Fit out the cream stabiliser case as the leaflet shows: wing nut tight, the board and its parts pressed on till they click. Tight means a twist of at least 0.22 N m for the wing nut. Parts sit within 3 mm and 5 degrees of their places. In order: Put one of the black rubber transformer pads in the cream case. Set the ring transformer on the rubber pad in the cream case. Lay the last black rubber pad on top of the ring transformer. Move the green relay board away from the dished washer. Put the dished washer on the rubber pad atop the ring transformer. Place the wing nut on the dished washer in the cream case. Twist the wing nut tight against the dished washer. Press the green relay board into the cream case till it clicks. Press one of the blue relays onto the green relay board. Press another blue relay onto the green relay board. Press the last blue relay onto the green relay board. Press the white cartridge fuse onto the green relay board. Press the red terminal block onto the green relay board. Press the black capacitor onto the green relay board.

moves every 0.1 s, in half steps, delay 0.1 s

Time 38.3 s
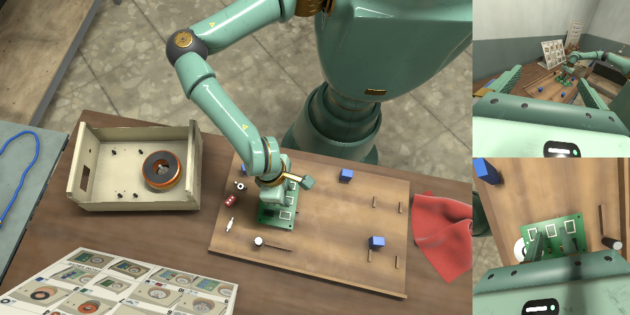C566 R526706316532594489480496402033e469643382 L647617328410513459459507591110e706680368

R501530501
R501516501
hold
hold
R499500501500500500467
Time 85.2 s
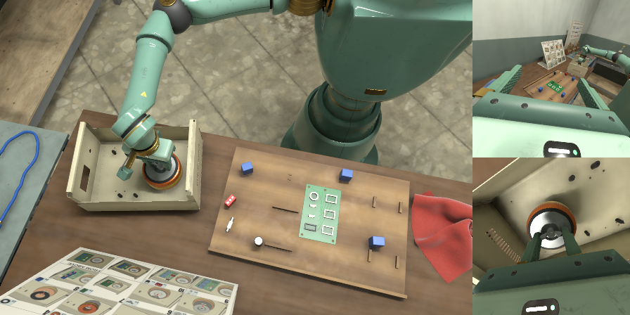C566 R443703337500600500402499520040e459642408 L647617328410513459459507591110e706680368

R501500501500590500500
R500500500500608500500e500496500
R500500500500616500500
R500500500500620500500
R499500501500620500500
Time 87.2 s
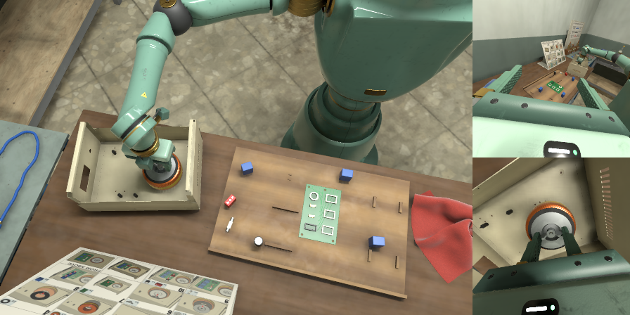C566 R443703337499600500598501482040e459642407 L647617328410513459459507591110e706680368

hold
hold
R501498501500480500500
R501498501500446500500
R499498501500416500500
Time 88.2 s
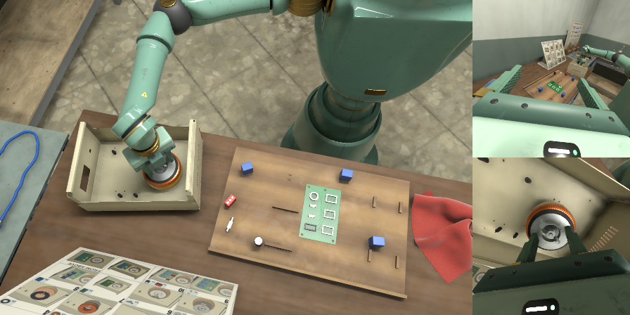C566 R443703337499600500573500569052e459642408 L647617328410513459459507591110e706680368

R501500501500388500500
R501500501500388500500
R500500500500388500500
R500500500500386500500
R499500501500386500500
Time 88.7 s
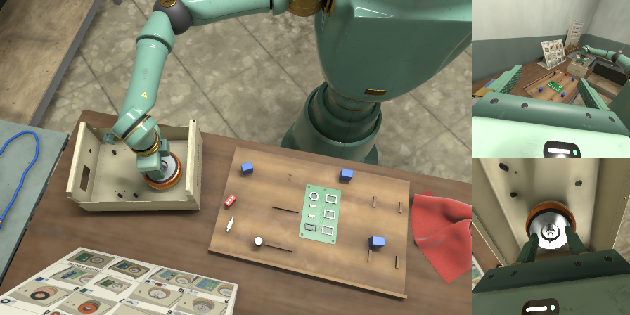C566 R443703337500600501490499599052e459642407 L647617328410513459459507591110e706680368

R499498501500386500500
R500498500500386500500
R501500501499386499500
R501500501499388499500
R499500501500388500500
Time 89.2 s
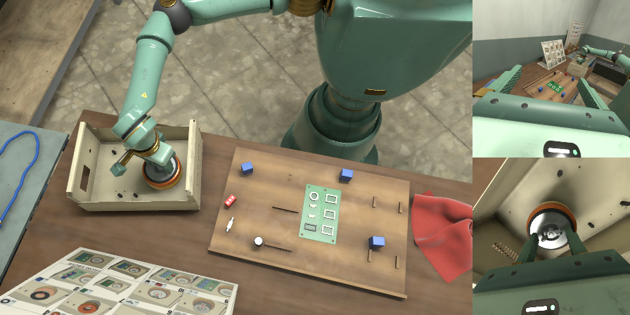C566 R443703337499600501410499543052e459642407 L647617328410513459459507591110e706680368

R500500500500386500500e500492497
R500500500500388500500
R500498500500402500500
R500500503500426500500
R500500500500452500493
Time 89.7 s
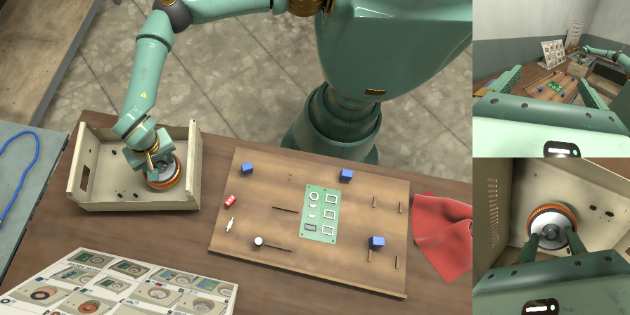C566 R443704337500600501420500440052e459641407 L647617328410513459459507591110e706680368

hold
R500498500500496500493
hold
R501498501500500500493
hold
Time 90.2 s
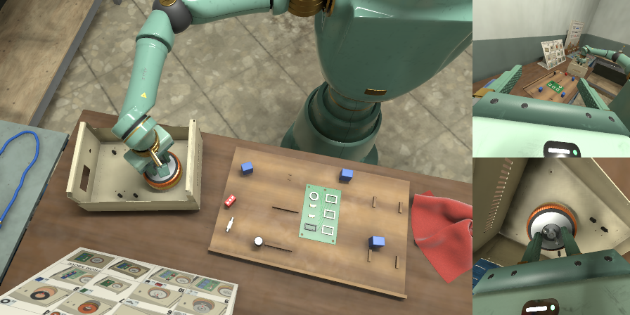C566 R443704337500600501434500425038e459641407 L647617328410513459459507591110e706680368

R500500500500500500493
hold
R499500501500500500493
R500498503
R501498501500500500493
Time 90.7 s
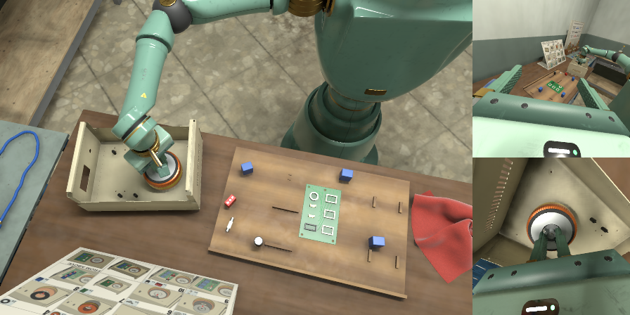C566 R443704337500600501434500424017e459641407 L647617328410513459459507591110e706680368

hold
hold
hold
R501498501500520500494
R501498501500554500500
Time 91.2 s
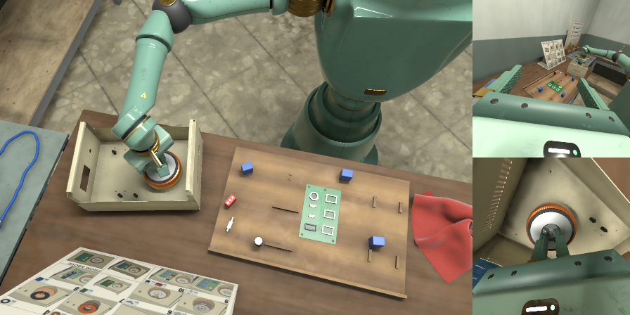C566 R443704337499600501435500424015e459641407 L647617328410513459459507591110e706680368

R501498501500584500500
R501498501500600500500
R501498501500608500500
R501498501500610500500
R501498501500610500500
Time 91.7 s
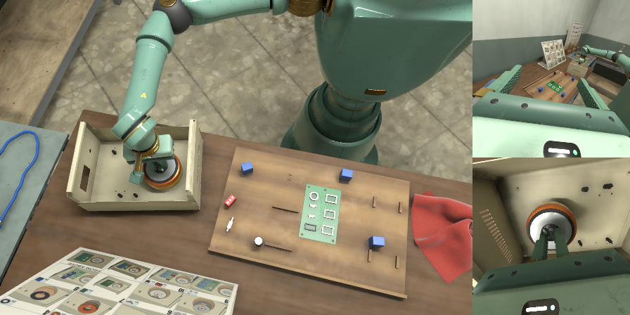C566 R443704337500600501400500497015e459641407 L647617328410513459459507591110e706680368

R501498501500610500500
R501498501500612500500
R501500501500610500500
R501500501500610500500
R501500501500610500500e500496503
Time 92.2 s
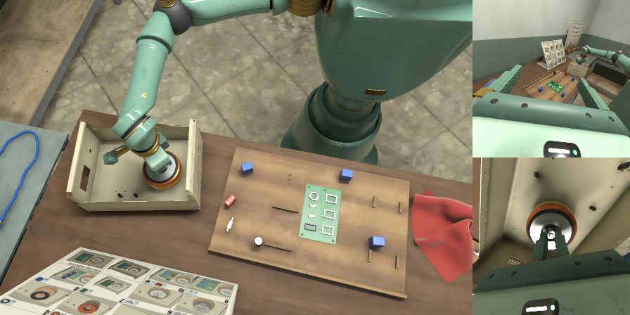C566 R443704337500600501443499582015e459642407 L647617328410513459459507591110e706680368

R500500503500610500500
R500500503500610500500
R500500503500610500500
R500500503500610500500
R500500503501610499500
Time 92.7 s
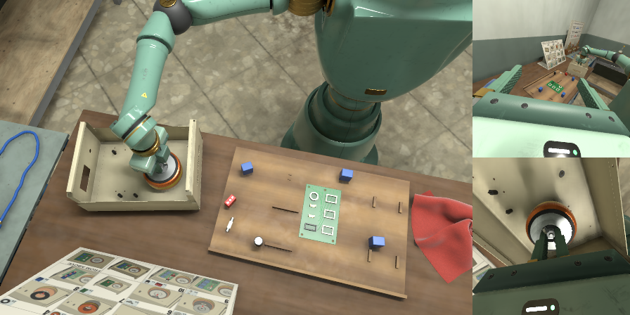C566 R443704337500600500528500596015e459642408 L647617328410513459459507591110e706680368

R500500503501612499500
R500500503501600499500
R500500503501576499500
R500500503500548500504
R500500503500524500500
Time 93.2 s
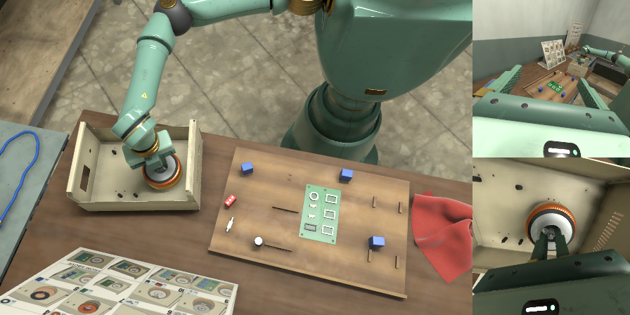C566 R443704337500600500593500537015e459643407 L647617328410513459459507591110e706680368

hold
hold
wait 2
R500500503501504499532
hold
hold
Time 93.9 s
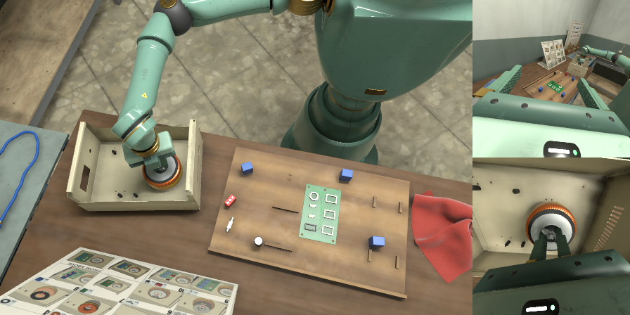C566 R443704337500600500595500531034e459643408 L647617328410513459459507591110e706680368

R500500500500500500500
R500484500
R501460499499496501500
R511430497500486500500
R527408494501470499500
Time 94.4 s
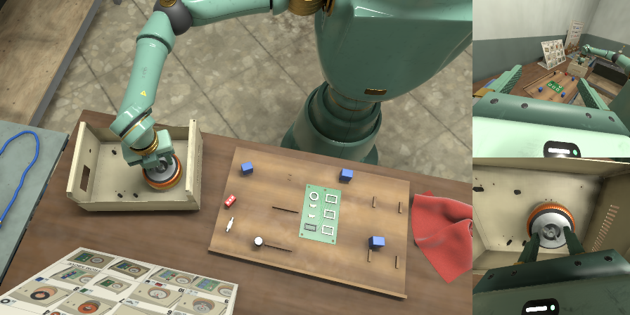C566 R443702337500600501595500531047e459642408 L647617328410513459459507591110e706680368

R545404489500452497500
R557414484498438496500
R567434482497428494500
R574454481495420493500
R577474481495416493500e503484481
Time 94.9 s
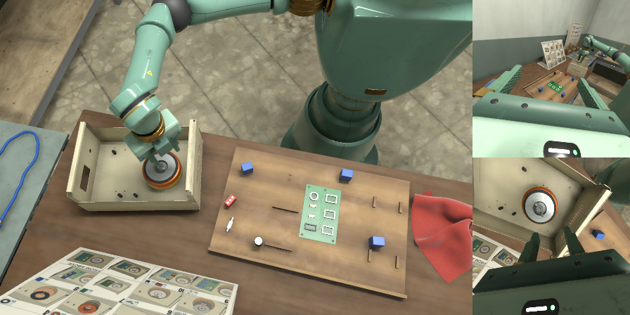C566 R453680335502600500577499564047e460638405 L647617328410513459459507591110e706680368

R576488482495416493500e505490483
R577496481493418493500
R577506481493418493500
R578514482491416495500
R576518482488418495500
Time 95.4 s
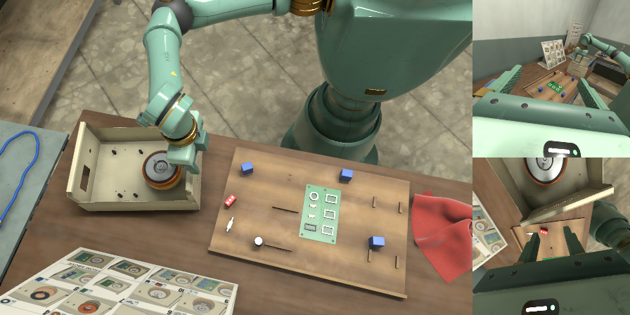C566 R475676329509600498505501600047e461636400 L647617328410513459459507591110e706680368

R577520481487418494493
R576524482487418494500
R577526481487418494493
R577524481486418495500
R577524481484418497500
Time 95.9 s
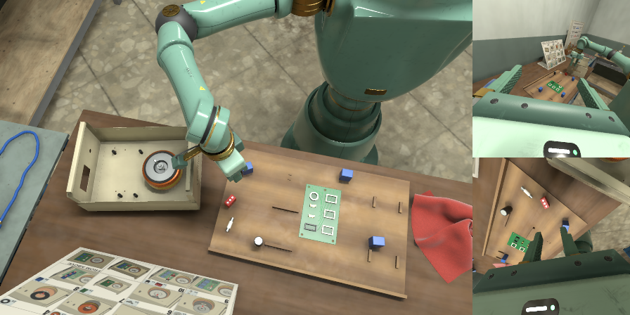C566 R495682324515599497436512576035e463639393 L647617328410513459459507591110e706680368

R576524482483420495500
R574524481481420494500
R577524481480420495500
R577524481479420497497
R577524481479420497500
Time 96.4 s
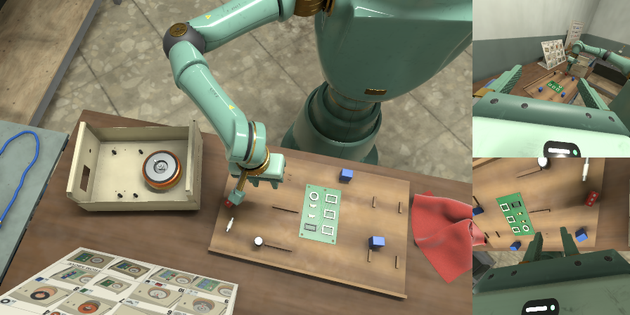C566 R515689318521598496403522511035e468642383 L647617328410513459459507591110e706680368

R576524482479420497500
R576524482477420496500e526508462
R574524481476420497500
R575524479474420496500
R574524481474422496500
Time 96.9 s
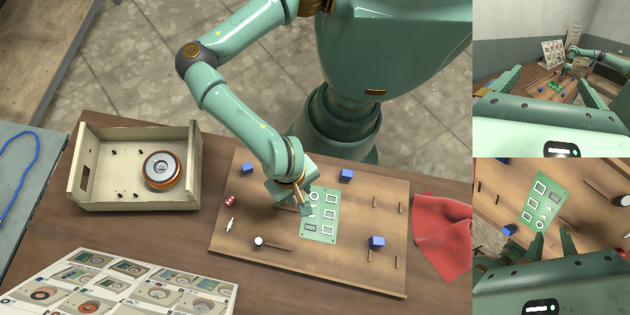C566 R533695314527596495419520445032e475645373 L647617328410513459459507591110e706680368

R573524482473424497500
R563520484476434497500
R550514489480450498500
R531508493487470499500
R514504496494486500500
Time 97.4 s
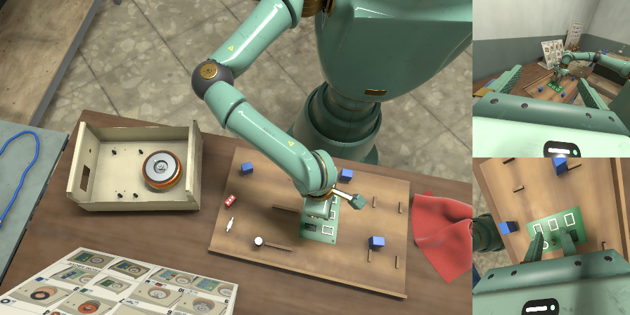C566 R552701308533594494474503403032e484648364 L647617328410513459459507591110e706680368

R503500500
hold
hold
hold
R496520499499502499500
R494540497
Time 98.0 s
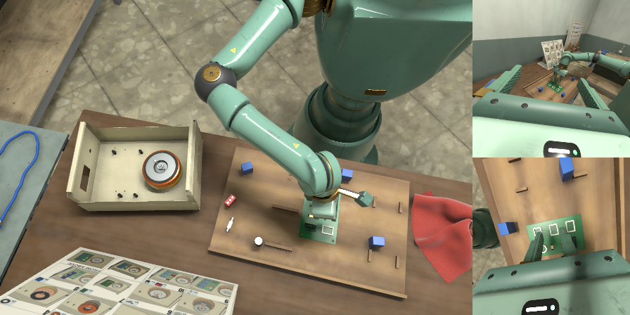C566 R554702308533594494480500402032e485648363 L647617328410513459459507591110e706680368

R497552497
R499550499499500499500
R500540500
R499526501
R500514503
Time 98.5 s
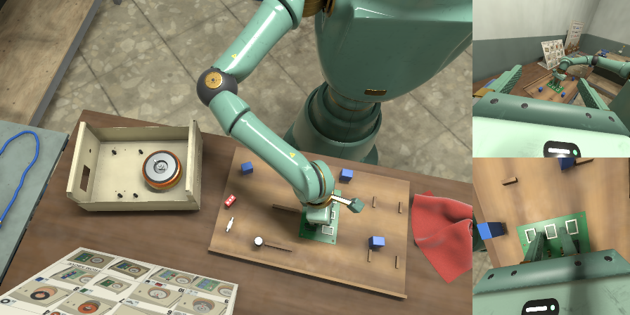C566 R553713307534594493480500402032e485654364 L647617328410513459459507591110e706680368

R500504500
hold
R500500500500500500468
hold
hold
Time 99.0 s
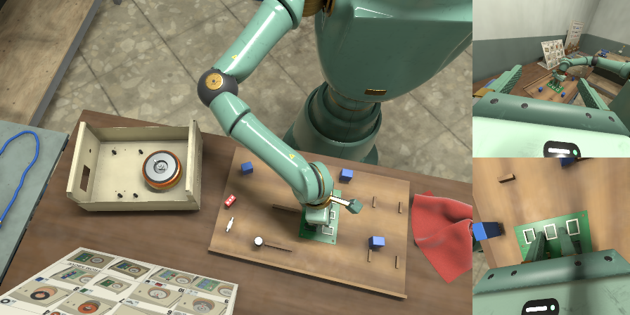C566 R553715307534594493480500402020e486655364 L647617328410513459459507591110e706680368

hold
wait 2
R500472500
R496444502501504501500
R475428507506514503500
R448432513512528505500
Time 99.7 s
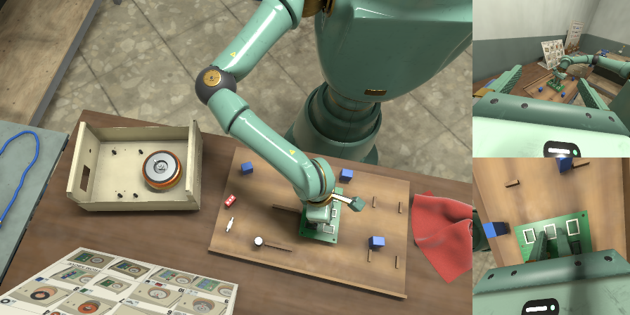C566 R552708307533594493478500403020e485653364 L647617328410513459459507591110e706680368

R414432517517546508500
R391432523520562510500
R380434526520568513500
R378434527520570513500
R377436526518570513500
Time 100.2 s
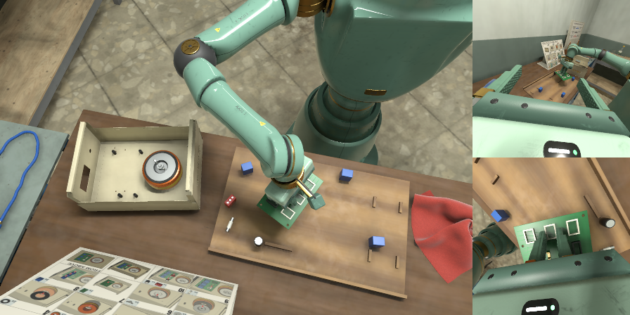C566 R527690313522597493435510425020e474642374 L647617328410513459459507591110e706680368

R377436526515572513500
R375436528514572515500
R374440526511574515500
R370452528509576517500
R366464530507580517500
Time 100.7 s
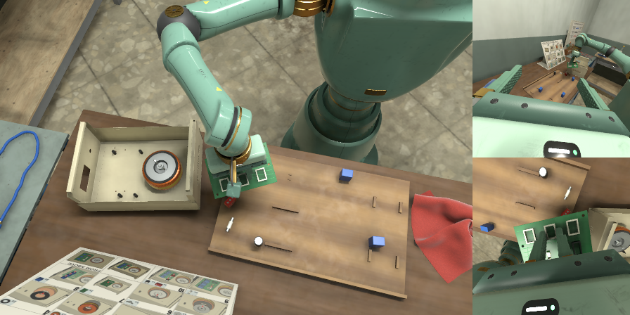C566 R495674319507600495402506481020e466633387 L647617328410513459459507591110e706680368

R363478530504582517500
R358490528501582517500
R358500528498582517500
R360508530497582519500
R363522530493582520500
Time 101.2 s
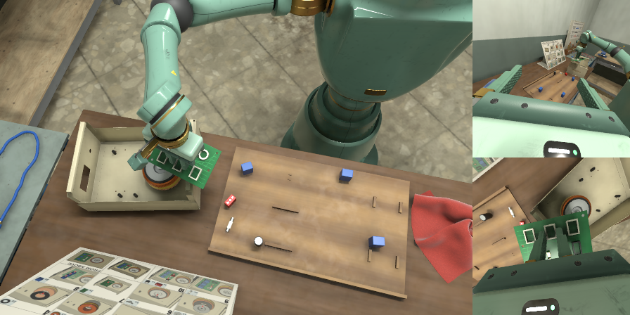C566 R460671326491600497414493551020e462632398 L647617328410513459459507591110e706680368

R366538530490580520500
R370552528487576518500
R375564528485570516500
R382574526484566518500
R392582524482562516500
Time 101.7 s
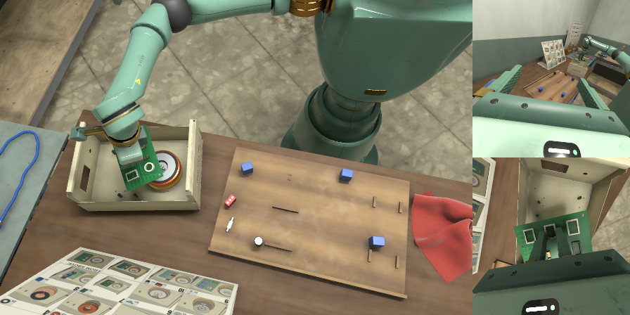C566 R427684334474597499466492594020e460636403 L647617328410513459459507591110e706680368

R415586520485548514500
R438588514489534509500
R468580506495518506500
R489566503e504514490
R499538501
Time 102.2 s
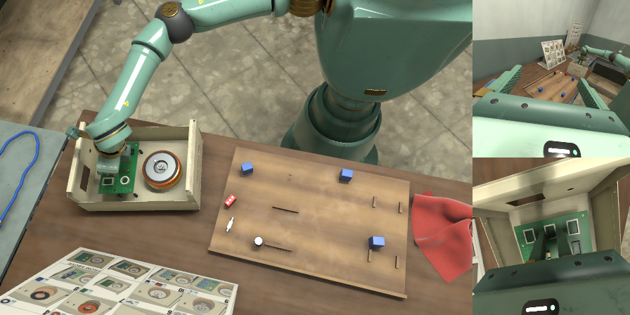C566 R411705337466594501499499600020e461643402 L647617328410513459459507591110e706680368

R500512503
hold
hold
R501510499499500501500
R500520497
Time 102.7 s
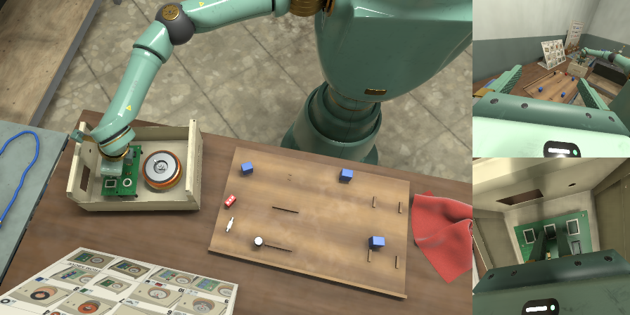C566 R410708337466594500499499600020e461643401 L647617328410513459459507591110e706680368

R499522499
R497516500
R499514501
R497520500
R497520500
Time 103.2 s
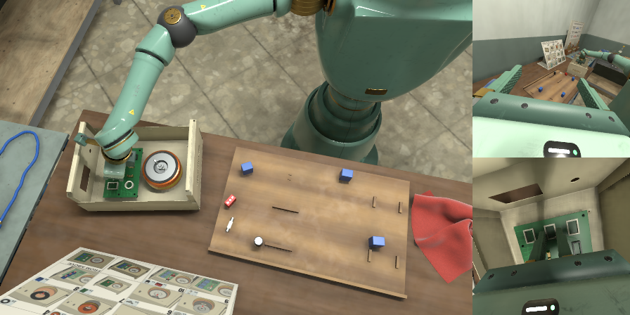C566 R411712337465594500498499600020e461645400 L648617329410513459459507591110e706680368

hold
hold
R497512500
R499504501
R500500500
R500496500
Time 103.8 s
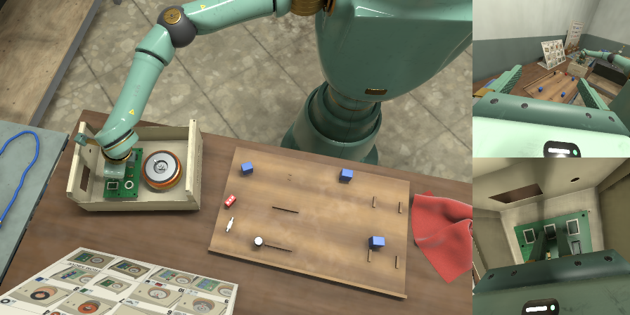C566 R411712337465594500498500600020e461645400 L648617328410513459459507591110e706680368

hold
hold
hold
R500498500499500499515
R500500500499500499511
hold
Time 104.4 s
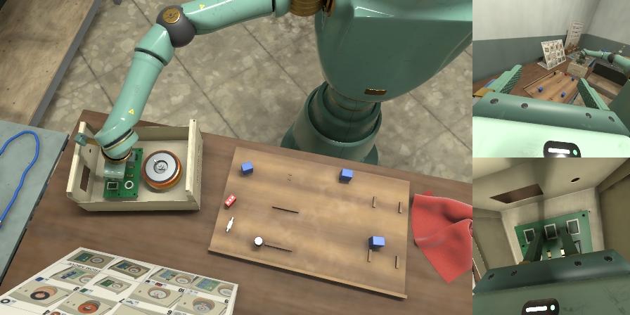C566 R411712337465594499498500600033e461645400 L647617328410513459459507591110e706680368

hold
R500496500
R500474500
R506448500501498501500
R524434495504490498500
R548434489508478494500
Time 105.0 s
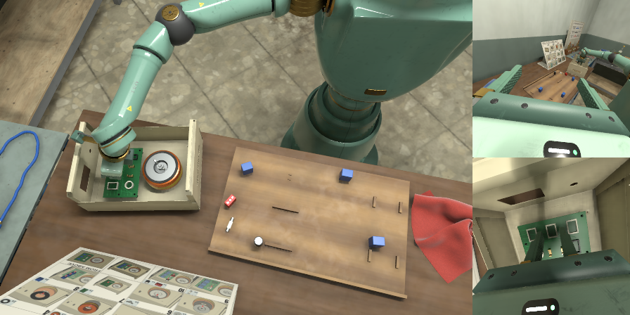C566 R411707337465594499498500600031e461643402 L647617328410513459459507591110e706680368

R575436479512462487500
R596434474515452484500
R610432470515446484500
R613432470513444482500
R613436470512444481500
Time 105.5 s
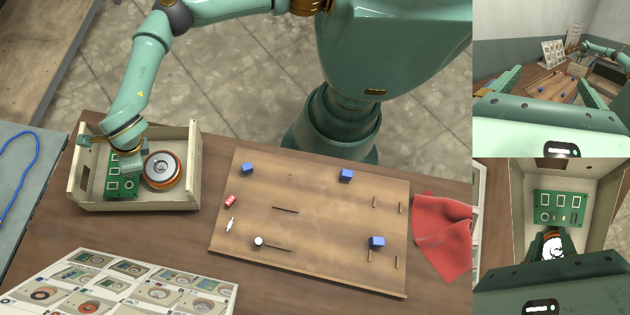C566 R431690331475597499464492593031e460638403 L647617328410513459459507591110e706680368

R615440469509442481500
R620450468509440481500
R624462467507436480500
R629480465505434480500e515484462
R633496464500432479505
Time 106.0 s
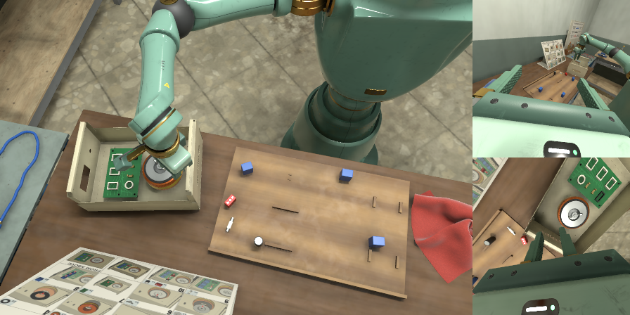C566 R457676324490599498425494566031e463633395 L647617328410513459459507591110e706680368

R633510464498434479500
R631518465496434480500
R631524465493434481500
R631526465492434479500
R630528464489436479500
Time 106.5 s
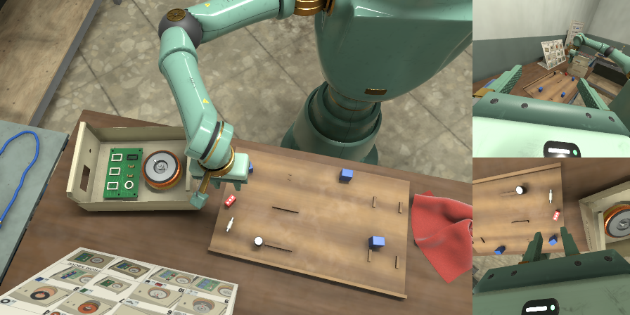C566 R494678313510599497401510507036e468634384 L647617328410513459459507591110e706680368

R630528464486436479500
R630528464483436480500
R629526465481436480500
R630528466478438480500
R630528466475440480500
